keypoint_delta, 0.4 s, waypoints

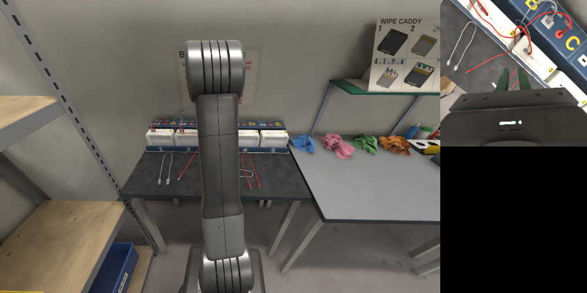R -46 427 714, -23 95 23, 70 0 72, 19. Base. Head 3 38. Camera 623, 0 62 79, 100 0 0

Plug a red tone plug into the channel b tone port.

R429487488548514458562514439 B500500500
